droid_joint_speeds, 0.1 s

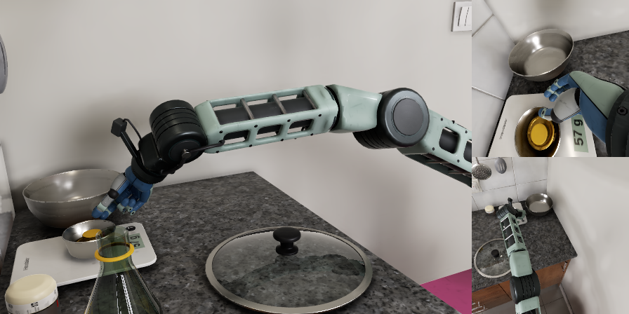R joints -78 55 19 38 129 -58 -41, 429 879 68, -7 78 -62, 91 -21 -37, 23, tips 13 22 105, 19 57 106, 5 57 105, -9 34 55, -18 33 49. Camera -323 904 368, 90 -34 -28, -37 -93 -4

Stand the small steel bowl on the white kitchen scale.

[0.06, -0.53, -0.05, 0.80, -0.14, 0.17, 0.31, 0.65, 0.000, 0.000, 0.000, 0.000, 0.000, 0.000, 0.000, 0.000, 0.000, 0.000, 0.000, 0.000, 0.000, 0.000, 0.000]
